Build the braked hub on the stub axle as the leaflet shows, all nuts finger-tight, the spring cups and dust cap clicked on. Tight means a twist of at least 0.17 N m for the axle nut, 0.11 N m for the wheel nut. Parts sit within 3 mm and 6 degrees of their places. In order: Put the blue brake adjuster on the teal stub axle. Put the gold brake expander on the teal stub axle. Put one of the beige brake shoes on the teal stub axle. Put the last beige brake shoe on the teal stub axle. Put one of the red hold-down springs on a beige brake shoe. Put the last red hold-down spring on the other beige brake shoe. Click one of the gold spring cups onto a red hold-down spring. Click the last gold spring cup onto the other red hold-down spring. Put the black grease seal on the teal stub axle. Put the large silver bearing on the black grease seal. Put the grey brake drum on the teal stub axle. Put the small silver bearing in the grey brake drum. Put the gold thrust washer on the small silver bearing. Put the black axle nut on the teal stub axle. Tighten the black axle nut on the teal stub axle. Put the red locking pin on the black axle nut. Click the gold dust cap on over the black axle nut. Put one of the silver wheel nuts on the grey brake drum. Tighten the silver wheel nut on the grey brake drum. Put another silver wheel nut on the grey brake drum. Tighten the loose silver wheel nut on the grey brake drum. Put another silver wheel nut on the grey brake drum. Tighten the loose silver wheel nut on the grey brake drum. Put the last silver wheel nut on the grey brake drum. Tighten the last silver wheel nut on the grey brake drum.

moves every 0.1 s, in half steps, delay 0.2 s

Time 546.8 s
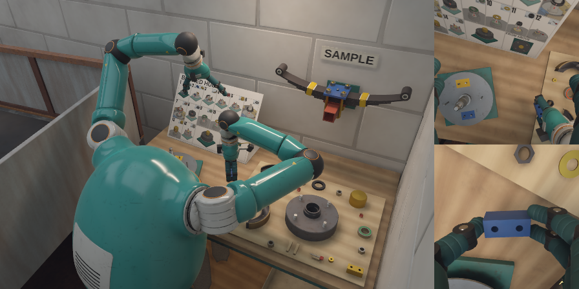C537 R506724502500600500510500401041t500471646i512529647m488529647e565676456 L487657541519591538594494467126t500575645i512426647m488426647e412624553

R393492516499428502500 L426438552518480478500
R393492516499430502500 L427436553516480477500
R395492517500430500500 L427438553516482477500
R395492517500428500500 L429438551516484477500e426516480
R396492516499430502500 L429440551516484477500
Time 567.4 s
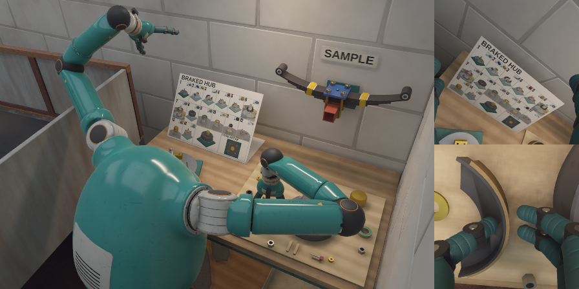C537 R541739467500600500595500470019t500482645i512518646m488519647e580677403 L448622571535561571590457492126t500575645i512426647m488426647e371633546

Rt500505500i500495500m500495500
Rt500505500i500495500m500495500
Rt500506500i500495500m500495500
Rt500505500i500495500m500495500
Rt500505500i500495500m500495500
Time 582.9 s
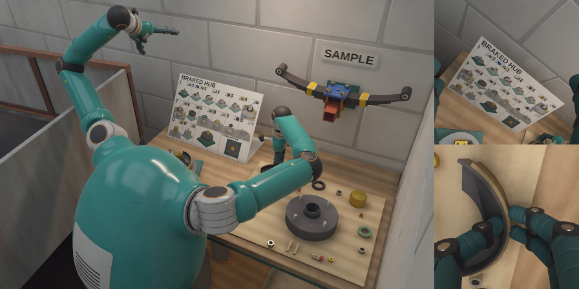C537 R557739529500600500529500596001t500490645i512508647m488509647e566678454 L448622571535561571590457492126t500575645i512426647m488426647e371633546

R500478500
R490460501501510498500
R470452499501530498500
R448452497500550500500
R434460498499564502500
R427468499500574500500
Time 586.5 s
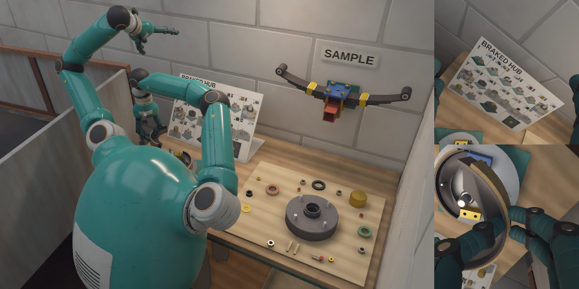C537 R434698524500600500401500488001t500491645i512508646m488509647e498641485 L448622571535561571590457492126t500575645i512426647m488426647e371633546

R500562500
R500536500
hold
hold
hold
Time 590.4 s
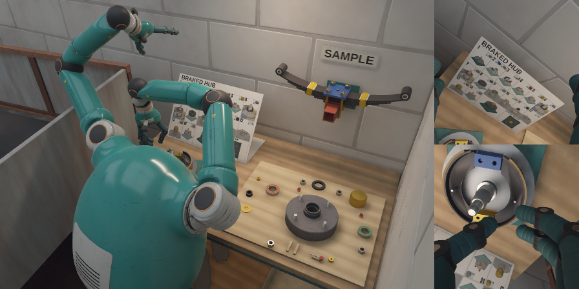C537 R441700523508599507401509494018t500482645i512517647m488517647e500640484 L448622571535561571590457492126t500575645i512426647m488426647e371633546

R602526483497496501500
R602526483497498501500
R603526482497498501500
R603526482497498501500
R603528482496498502500
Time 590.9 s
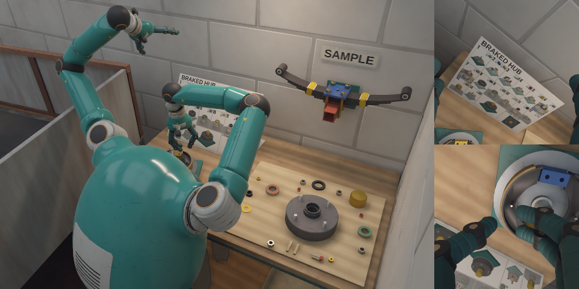C537 R469705518507600506401507492018t500482645i512517647m488517647e528641479 L448622571535561571590457492126t500575645i512426647m488426647e371633546

R602526483496496502500
R604526484
R603526482497498501500
R603528482497498501500
R603526482499496502500
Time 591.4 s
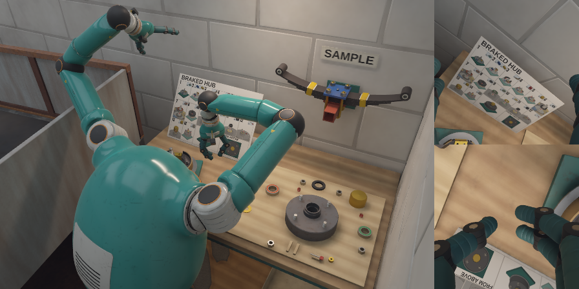C537 R498712514504600504401505489018t500482645i512517647m488517647e551647466 L448622571535561571590457492126t500575645i512426647m488426647e371633546

R603526482
R602526483497498501500
R602526483497498501500
R603526482497496501500
R603526482
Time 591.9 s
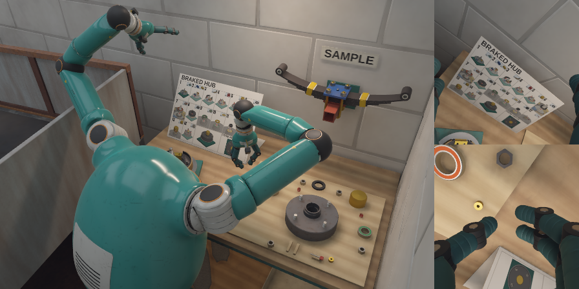C537 R526720509503600502401503486018t500482645i512517647m488517647e567654449 L448622571535561571590457492126t500575645i512426647m488426647e371633546

R603526482499498502500e524514447
R602526483499498502500e519510451
R602526483499496502500
R601524482
R593524483499498502500
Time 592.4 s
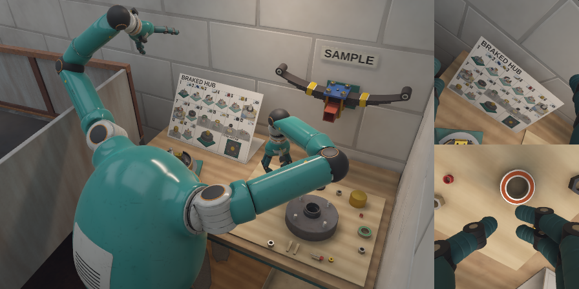C537 R554727504501600501401501483018t500482645i512517647m488517647e575658433 L448622571535561571590457492126t500575645i512426647m488426647e371633546

R572518489
R549512492498498499500
R524504495
hold
hold
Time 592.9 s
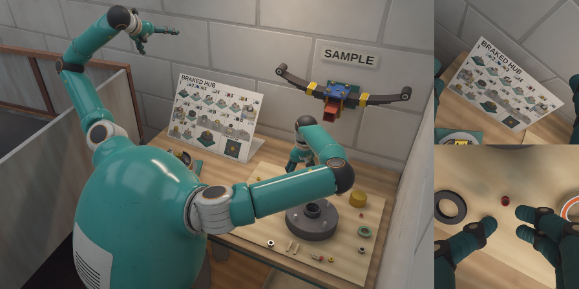C537 R574732500500600500402500481018t500482645i512517647m488517647e578662426 L448622571535561571590457492126t500575645i512426647m488426647e371633546

R499500502
R500504500
R502516497
R503530495
R503538495
R501538494
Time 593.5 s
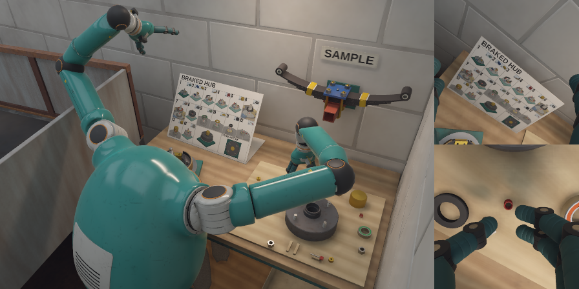C537 R574734500500600500402500481018t500482645i512517647m488517647e578663426 L448622571535561571590457492126t500575645i512426647m488426647e371633546

R500534496
R501528498
R500516500
hold
hold
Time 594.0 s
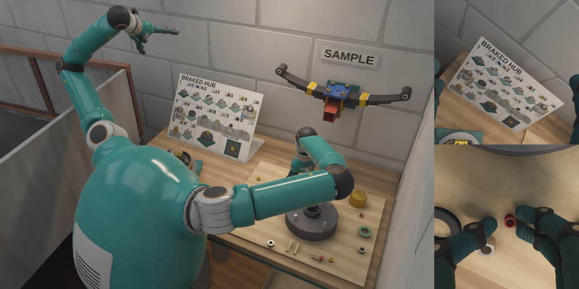C537 R574743499500600500402500481018t500482645i512517647m488517647e578667426 L448622571535561571590457492126t500575645i512426647m488426647e371633546

R500500500
Rt500504500i500496500m500495500
Rt500505500i500495500m500494500
R500502500t500505500m500494500
Rt500505500i500495500m500494500
Rt500505500i500495500m500494500
Rt500505500i500495500m500494500
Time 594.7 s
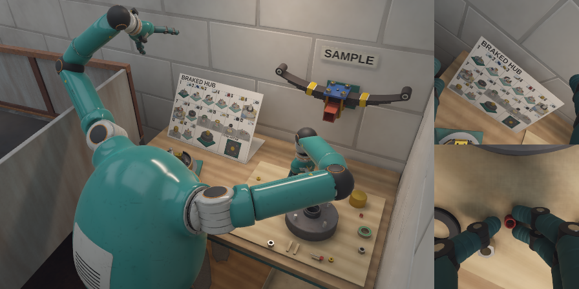C537 R574743499500600500402500481009t500486645i512513647m488512647e578668426 L448622571535561571590457492126t500575645i512426647m488426647e371633546

Rt500499500i500495500m500495499
Rt500501499i500499499m500498499
Rt500505498i500497498m500496498
Rm500496498
hold
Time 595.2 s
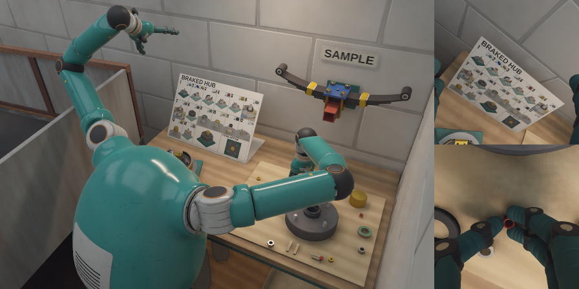C537 R574743499500600500402500481002t500488646i512508647m488507647e578668426 L448622571535561571590457492126t500575645i512426647m488426647e371633546

hold
hold
hold
hold
R500484500
R495468501
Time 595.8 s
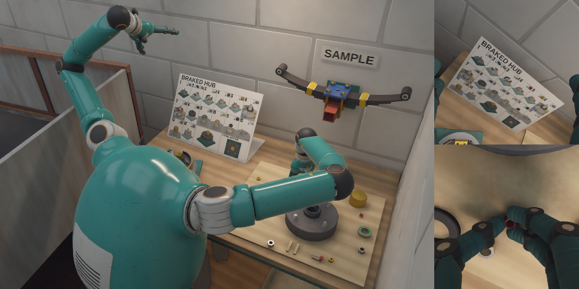C537 R574743499500600500402500481000t500490645i512508646m488507647e578668426 L448622571535561571590457492126t500575645i512426647m488426647e371633546

R473458507500496500500
R445460514500490500500
R418468521500484500500e490478529
R402478524500480500500
R396482527500480500500
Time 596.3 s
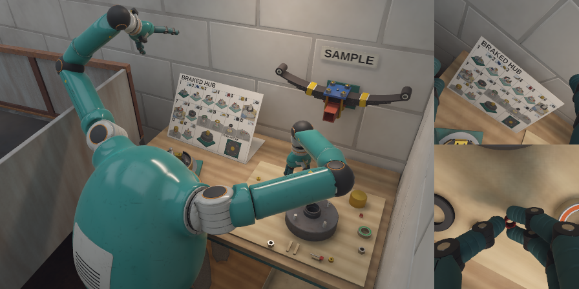C537 R568736500500600500403500478000t500490645i512508646m488507647e578664427 L448622571535561571590457492126t500575645i512426647m488426647e371633546

R396484527499480502500
R396480527499480502500
R394480526500480500500
R394482526500480500500
R396484527500480500500
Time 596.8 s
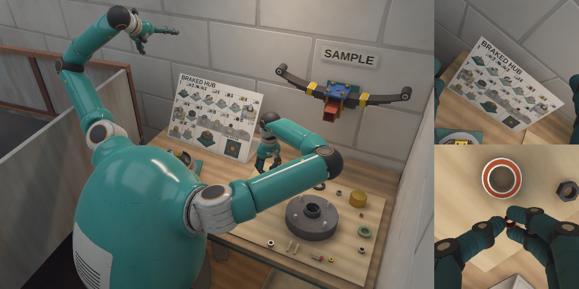C537 R541730507500600500408500460000t500490645i512508646m488507647e573661440 L448622571535561571590457492126t500575645i512426647m488426647e371633546

R396482527500482500500e453486568
R396482527499482502500e449484567
R396482527501480503500
R394484526502480501500
R396480527500480500500
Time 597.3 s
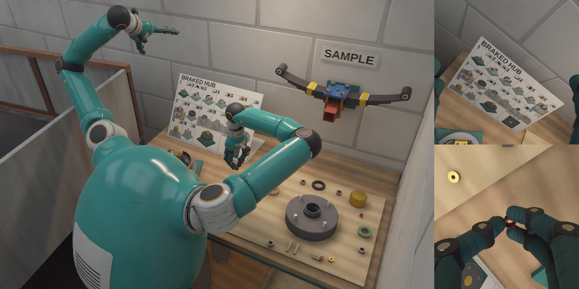C537 R512725515500600500417500444000t500490645i512508646m488507647e561658459 L448622571535561571590457492126t500575645i512426647m488426647e371633546

R394482526500480500500
R394482526500480500500
R397482525500480500500
R399482526502480501500
R407486524502482501500
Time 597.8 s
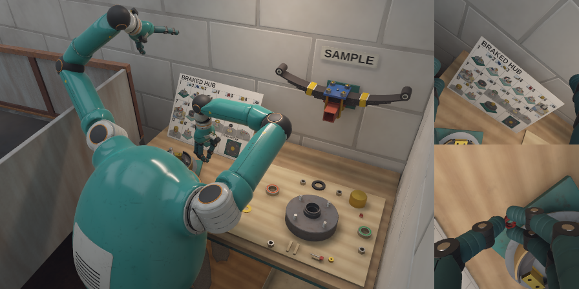C537 R483720522500600500429500429000t500490645i512508646m488507647e542656476 L448622571535561571590457492126t500575645i512426647m488426647e371633546

R433502516499488502500
R462518510499494502500
R488518505502498501500
R497508501
hold
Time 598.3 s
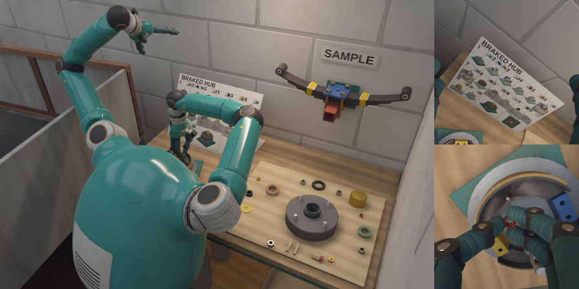C537 R463719527500600499439499420000t500490645i512508646m488507647e524656485 L448622571535561571590457492126t500575645i512426647m488426647e371633546

hold
R510502494
R520508489
R522512485
R517514487
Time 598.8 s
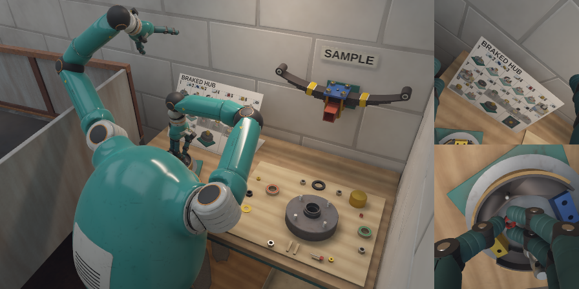C537 R463720527500600500440500420000t500490645i512508646m488507647e525656484 L448622571535561571590457492126t500575645i512426647m488426647e371633546

R511518493
R504520498
R500512500
R500504500
hold
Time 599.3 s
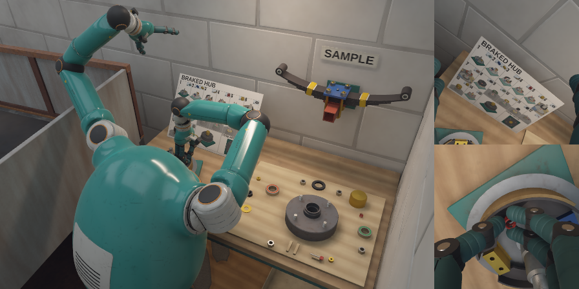C537 R467725524500600500440500420000t500490645i512508646m488507647e529659483 L448622571535561571590457492126t500575645i512426647m488426647e371633546

hold
Rt500503499m500497499
Rt500500499i500501500m500501499
Rt500496500i500505500m500506500
Rt500495500i500506500m500507500
Rt500494500m500507500
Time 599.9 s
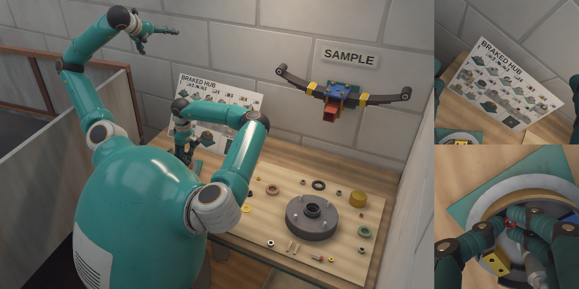C537 R467725524500600500440500420000t500490645i512508646m488507647e529659483 L448622571535561571590457492126t500575645i512426647m488426647e371633546

Rt500495501i500504501m500504500
Rt500496501m500501500
Ri500501500
Rt500497501
Ri500499500
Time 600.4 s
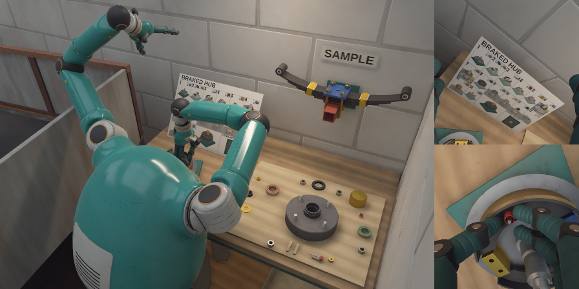C537 R467725524500600500440500420013t500485645i512515646m488514647e529659483 L448622571535561571590457492126t500575645i512426647m488426647e371633546

hold
R500492500t500498501
R500474500
R517464494t500501500
R548470482
R577482471t500502500
R596494463500502500500
R601504462
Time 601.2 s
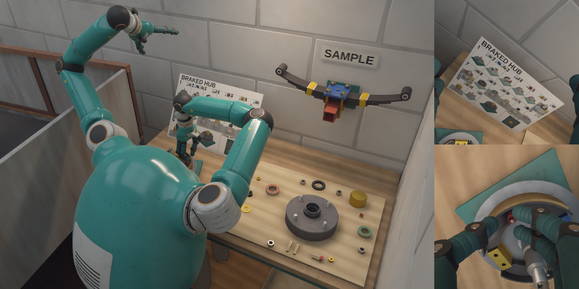C537 R471719523500600500440500420013t500484646i512514647m488514647e534655480 L448622571535561571590457492126t500575645i512426647m488426647e371633546

R604506461498502499500
R604504461
R602504460498502499500
R602506460
R601504462
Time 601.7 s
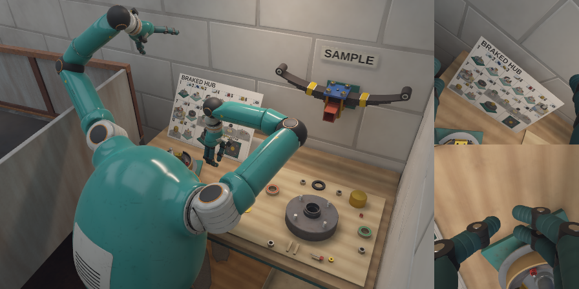C537 R498719512500600500439500421012t500485646i512514647m488514647e556656464 L448622571535561571590457492126t500575645i512426647m488426647e371633546

R604504461500502500500
R601504462
R601506462e537498417
R602506460498502499500e530496418
R602504460e523500421
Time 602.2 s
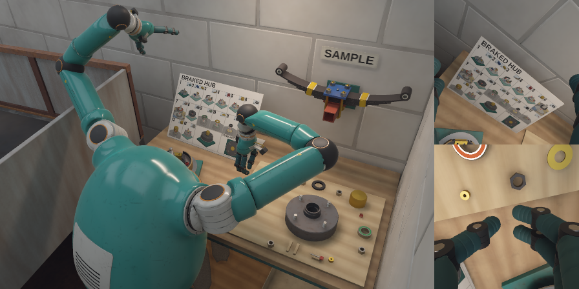C537 R527720502500600501437500422012t500485646i512514647m488514647e572658441 L448622571535561571590457492126t500575645i512426647m488426647e371633546

R604502461e518502425
R604504461500502500500e515502427
R602506460e510502432
R601504462500502500500e505500440
R601504462
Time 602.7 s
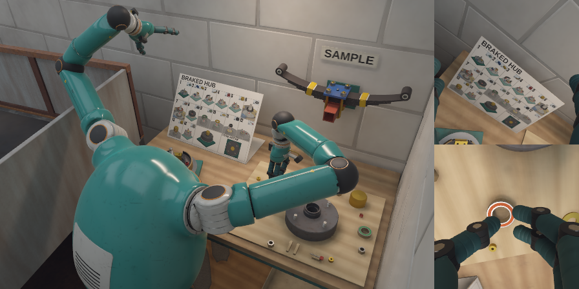C537 R555722491500600500436500423012t500485646i512514647m488514647e578658419 L448622571535561571590457492126t500575645i512426647m488426647e371633546

R601506462
R603504463500502500500
R603502463
R602504460499502497500
R602504460499502497500
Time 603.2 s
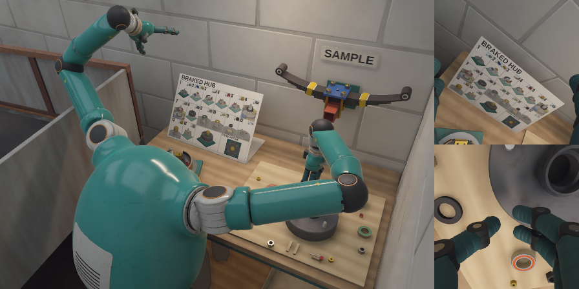C537 R583723480499600500435500424012t500485646i512514647m488514647e579658405 L448622571535561571590457492126t500575645i512426647m488426647e371633546

R602504460
R597510464500502500500
R592522466
R571532474e501510510
R538538487
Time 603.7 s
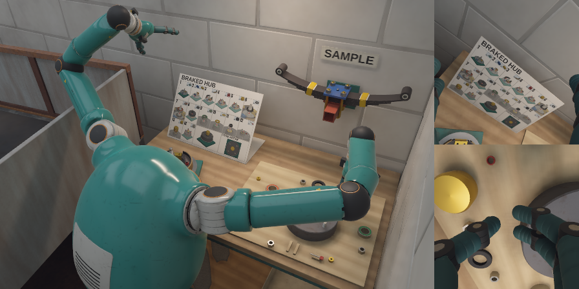C537 R611724470499600500434500425012t500485646i512514647m488514647e579661402 L448622571535561571590457492126t500575645i512426647m488426647e371633546

R513530498
R503516499501502498500
hold
hold
hold
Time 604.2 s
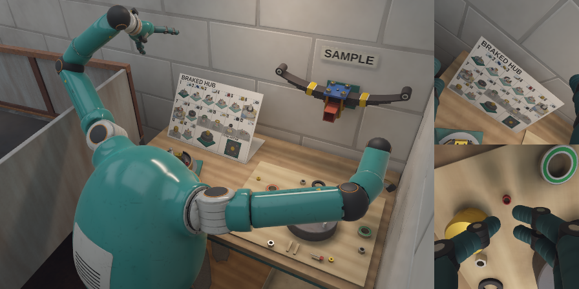C537 R621732466500600500433500425012t500485646i512514647m488514647e580664404 L448622571535561571590457492126t500575645i512426647m488426647e371633546

R504508498t500496500i500504500m500504500
R506518497
R507526495
R507526495
R506528497
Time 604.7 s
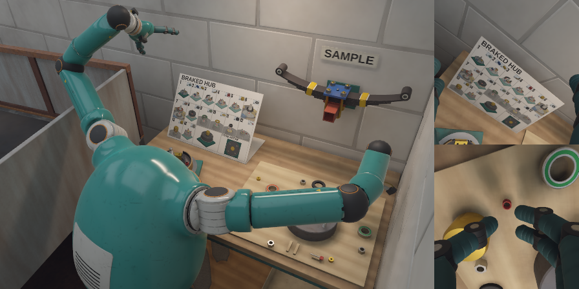C537 R622735465500600500433500426018t500482646i512517647m488517647e580664404 L448622571535561571590457492126t500575645i512426647m488426647e371633546

R505528499
R503526499
R500524500
R500514500
R500504500
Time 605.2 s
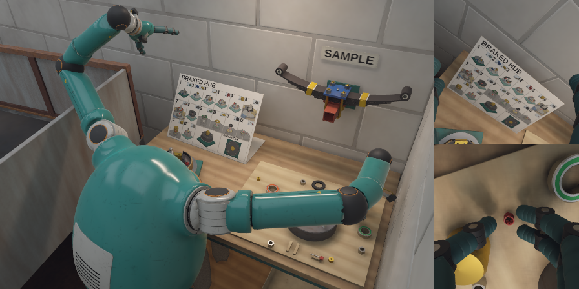C537 R623742465500600500433500426020t500481646i512518647m488518647e580668405 L448622571535561571590457492126t500575645i512426647m488426647e371633546

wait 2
Rt500506500i500495500m500495500
hold
Rt500506500i500495500m500495500
Rt500506500i500494500m500495500
Rt500506500i500495500m500495500
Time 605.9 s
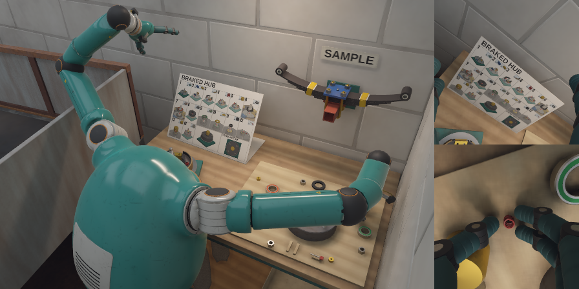C537 R623743465500600500433500426013t500485646i512515647m488515647e580668405 L448622571535561571590457492126t500575645i512426647m488426647e371633546

Rt500506500i500494500m500495500
Rt500501500i500494500m500495500
Rt500504498i500497499m500498499
Rt500505497i500496497m500498498
Rt500506497i500498498
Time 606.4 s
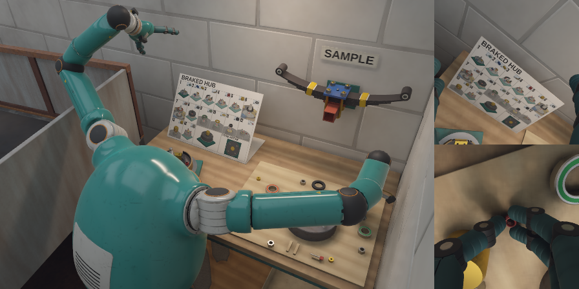C537 R623743465500600500433500426002t500491647i512509648m488510647e580668405 L448622571535561571590457492126t500575645i512426647m488426647e371633546

Rt500506498i500495498m500496499
Ri500495499m500497500
hold
Rm500497499
hold
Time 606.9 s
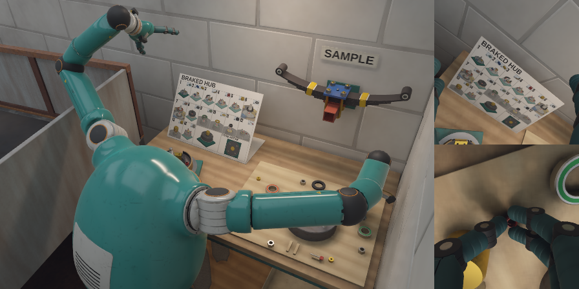C537 R623743465500600500433500426000t500492646i512509647m488509647e580668405 L448622571535561571590457492126t500575645i512426647m488426647e371633546

hold
R500486500
R500466500
R500438500
R495418501
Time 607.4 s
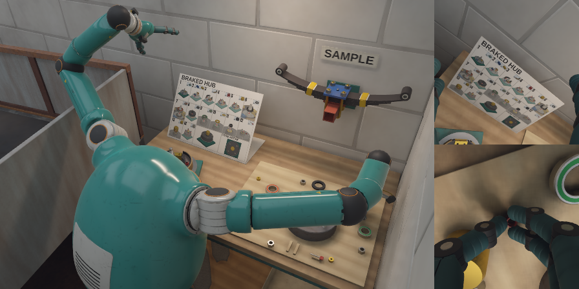C537 R623742465500600500433500426000t500492646i512509648m488508647e580668405 L448622571535561571590457492126t500575645i512426647m488426647e371633546

R480406507500496500500
R458412512500492500500
R431440522499488502500
R408468530499486502500
R399486534500484500500
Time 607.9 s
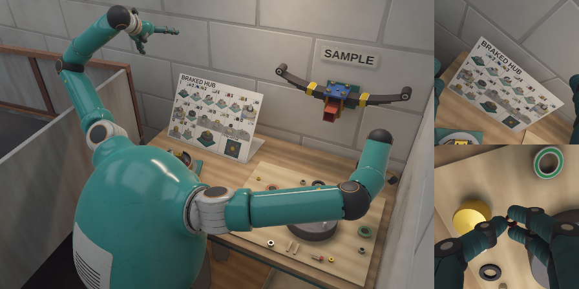C537 R618721466500600501435501424000t500492646i512509648m488508647e579660402 L448622571535561571590457492126t500575645i512426647m488426647e371633546

R397488533500484500500
R396490534499484502500i500495498e498486511
R396492534499484502500
R396492534499482502500
R396490534500482500500
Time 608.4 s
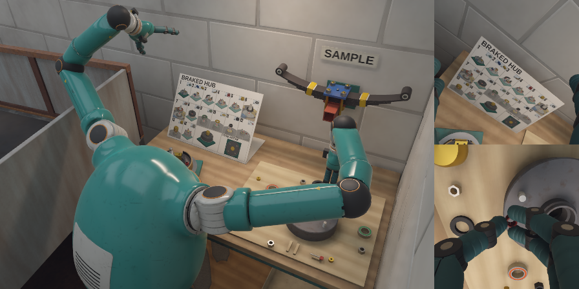C537 R592715475500600500447500415000t500492646i512509648m488508647e578656401 L448622571535561571590457492126t500575645i512426647m488426647e371633546

R396490534500484500500
R396490534499484502500
R396492534499484502500e495490555
R396492534502482501500
R394490535502482501500
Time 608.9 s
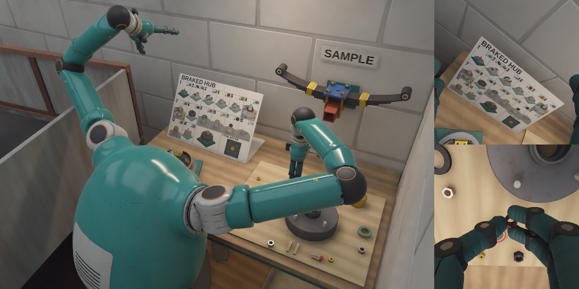C537 R563712484501600500461500408000t500492646i512509647m488508647e578654411 L448622571535561571590457492126t500575645i512426647m488426647e371633546

R396492534499484502500
R396490534499484502500
R396490534500484500500
R396490534500484500500e467488585
R396490534502484501500e458484584
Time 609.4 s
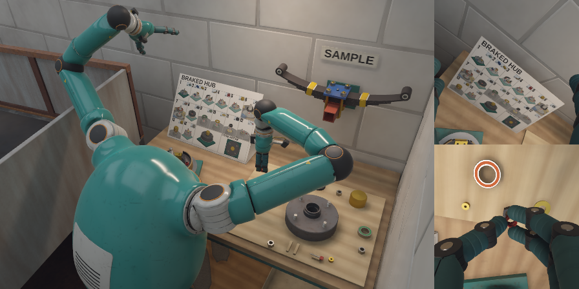C537 R535710494500600500476500403000t500492646i512509647m488508647e575652430 L448622571535561571590457492126t500575645i512426647m488426647e371633546

R396492534501484503500e451486583
R396490534499482502500
R397492533500482500500
R396488534502484501500
R396490534502484501500
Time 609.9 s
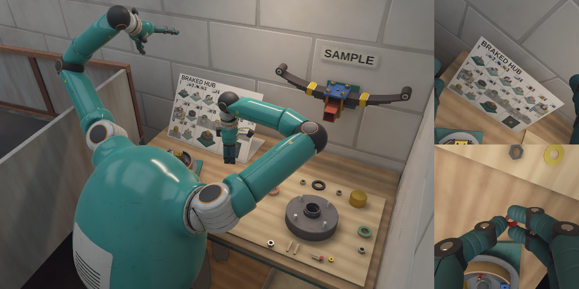C537 R506708503500600499492499400000t500492646i512509647m488508647e563649454 L448622571535561571590457492126t500575645i512426647m488426647e371633546

R396490534500484500500
R396490534500484500500
R395490533502482501500
R395490533502482501500
R397490533502484501500
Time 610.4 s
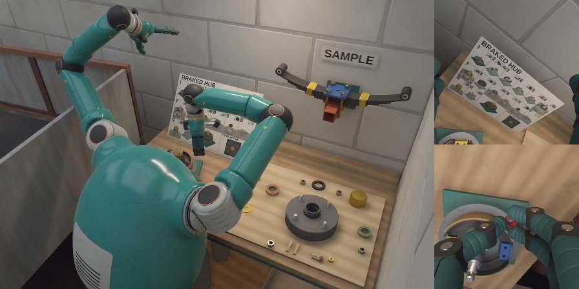C537 R478705512500600499507499400000t500492646i512509647m488508647e541646473 L448622571535561571590457492126t500575645i512426647m488426647e371633546

R396490534501484503500
R396494534501484503500t500506498m500497499
R397506533502484501500
R403522531502484501500
R425552525502488501500
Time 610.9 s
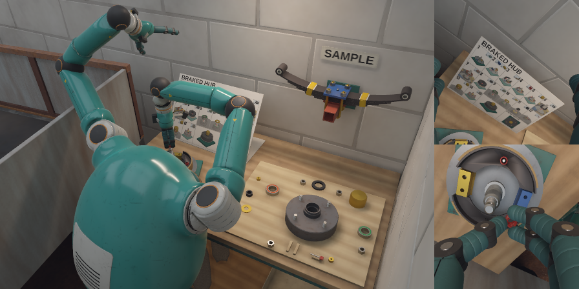C537 R449702522500600499523499403000t500492646i512509647m488508647e515646485 L448622571535561571590457492126t500575645i512426647m488426647e371633546

R450574517502492501500
R476570509
R493550505t500505498
R499526502t500504498
hold
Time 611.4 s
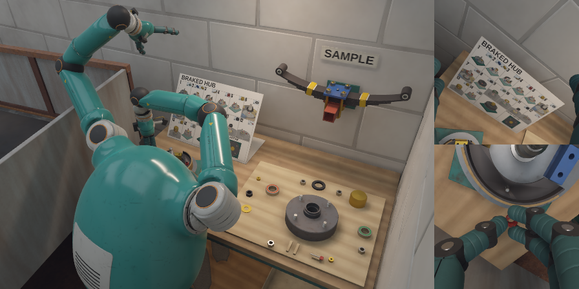C537 R432716527500600500532500405000t500493646i512509648m488508647e496654488 L448622571535561571590457492126t500575645i512426647m488426647e371633546

R500502500
hold
R503502499
R512506503
R521512508
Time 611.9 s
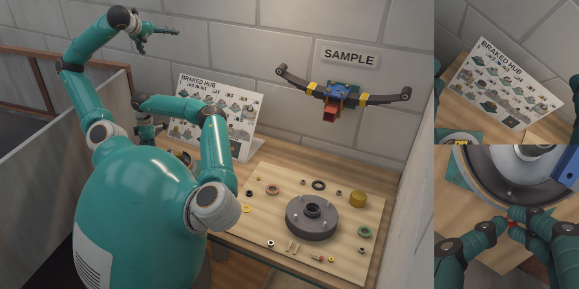C537 R431719528499600500532500405000t500492646i512509648m488508647e496656489 L448622571535561571590457492126t500575645i512426647m488426647e371633546

R524516510
R523518509
R515520506
R505520503
R500514500
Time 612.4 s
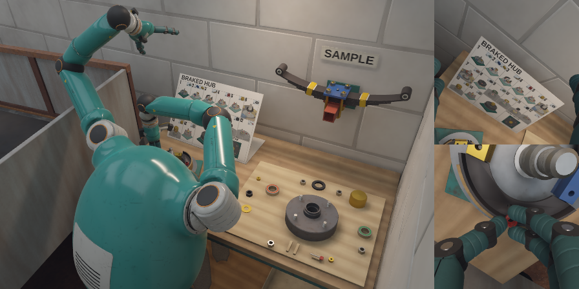C537 R436723529499600500532500405000t500492646i512509648m488508647e500657489 L448622571535561571590457492126t500575645i512426647m488426647e371633546

hold
hold
Rt500505498
Rt500504499i500496499m500499500
Rt500501500i500499500
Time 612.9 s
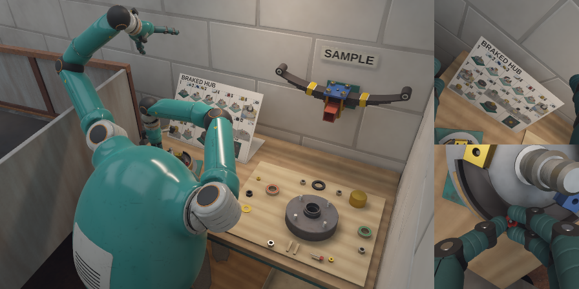C537 R437725529499600500532500405000t500492646i512509647m488507646e500659489 L448622571535561571590457492126t500575645i512426647m488426647e371633546

Rt500499500i500501500m500501500
Rt500498500i500502500m500502500
Rt500496500i500503499m500504500
Rt500494500i500504499m500506500
Rt500491500i500504499m500508501
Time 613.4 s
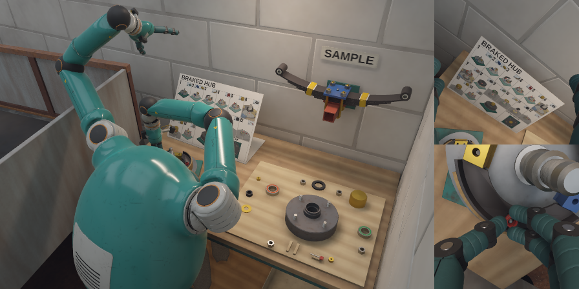C537 R437725529499600500532500405000t500492646i512511648m488508645e500659489 L448622571535561571590457492126t500575645i512426647m488426647e371633546

Rt500491501i500503499m500509502
Rt500492501i500501500m500505502
Rt500492502i500499500m500500501
Rt500492502m500498500
hold
